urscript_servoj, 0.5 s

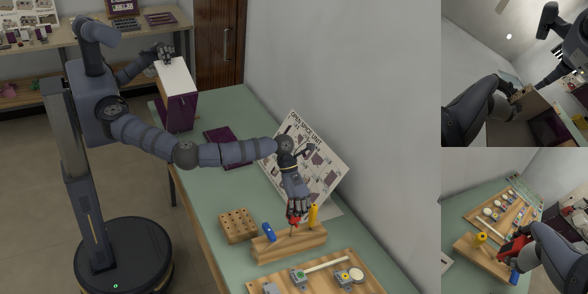R joints 93 62 -90 50 54 -83 76, 559 -696 1086, 0 0 -100, 5 -100 0, 35, tips 17 21 124, 23 71 125, 4 71 125, -13 71 122, -28 68 109. L joints 15 43 10 105 147 -81 -59, 395 229 1210, -3 -93 -37, 2 37 -93, 9, tips 15 -33 124, 24 -57 125, 6 -57 125, -10 -43 56, -22 -42 51. Torso joints 758. Base. Camera -46 -1446 2086, 31 72 -63, 92 -39 1
servoj([1.6245, 1.0889, -1.5794, 0.8790, 0.9411, -1.4554, 1.3314]) # right
rq_move(162) # right
set_thumb([0.017, 0.021, 0.124]) # right
set_index([0.023, 0.071, 0.125]) # right
set_middle([0.004, 0.071, 0.125]) # right
set_ring([-0.013, 0.071, 0.122]) # right
set_little([-0.028, 0.068, 0.109]) # right
servoj([0.2539, 0.7428, 0.1794, 1.8408, 2.5736, -1.4111, -1.0257]) # left
rq_move(231) # left
set_thumb([0.015, -0.033, 0.124]) # left
set_index([0.024, -0.057, 0.125]) # left
set_middle([0.006, -0.057, 0.125]) # left
set_ring([-0.010, -0.043, 0.056]) # left
set_little([-0.022, -0.042, 0.051]) # left
set_torso([0.758])
set_base([0.000, 0.000, 0.0000])

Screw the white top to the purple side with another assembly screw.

servoj([1.6994, 1.2434, -1.4849, 1.1211, 1.0316, -1.5416, 1.2249]) # right
rq_move(201) # right
set_thumb([0.021, 0.071, 0.099]) # right
set_index([0.021, 0.041, 0.114]) # right
set_middle([0.004, 0.055, 0.120]) # right
set_ring([-0.012, 0.064, 0.120]) # right
set_little([-0.028, 0.067, 0.109]) # right
servoj([0.2538, 0.7429, 0.1793, 1.8409, 2.5744, -1.4131, -1.0261]) # left
rq_move(255) # left
set_thumb([0.022, -0.080, 0.096]) # left
set_index([0.018, -0.030, 0.110]) # left
set_middle([0.005, -0.035, 0.113]) # left
set_ring([-0.011, -0.043, 0.056]) # left
set_base([0.000, 0.000, 0.0003])
